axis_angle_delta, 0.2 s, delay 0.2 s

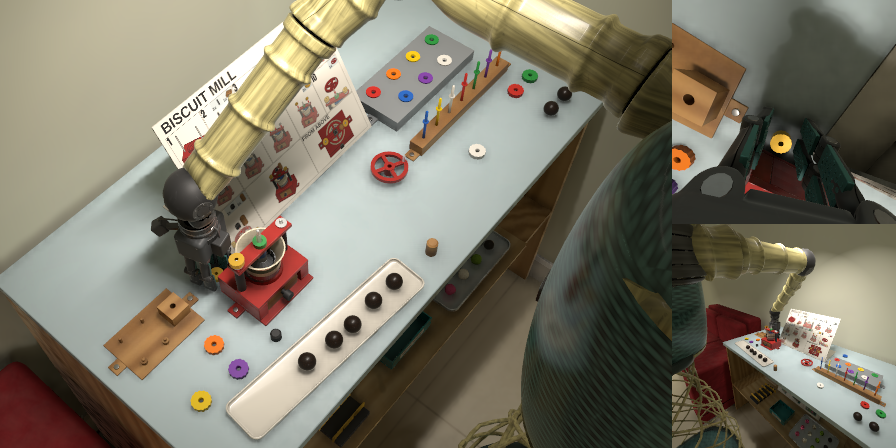R 768 77 821, 0 0 -100, 18 -98 0, 38. Base. Camera 146 552 2062, 33 -46 -83, -81 -58 0

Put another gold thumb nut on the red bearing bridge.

position: 0.1 0.0 0.0; rotation: 0.53 0.84 0.00 0.1; gripper: 0.0
base: 0.0 0.0 0.0
